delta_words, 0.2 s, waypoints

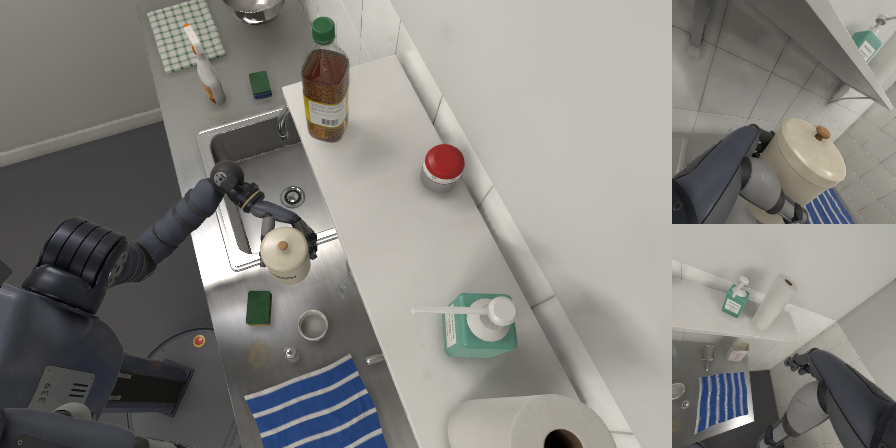R -185 442 -29, 0 100 0, 95 0 -33, 96, tips 15 -12 123, 21 106 124, 4 106 125, -13 107 122, -28 104 102. L -114 897 302, 16 38 -91, -99 1 -17, 91, tips 14 8 124, 20 -101 126, 3 -95 126, -13 -95 122, -27 -92 108. Camera 1176, -1 92 39, 100 1 0

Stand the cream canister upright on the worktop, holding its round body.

R near 1 L right 1 down 53 away 5 tipaway 1 close 16t501469503i499515503m501513499r501506500l499498499
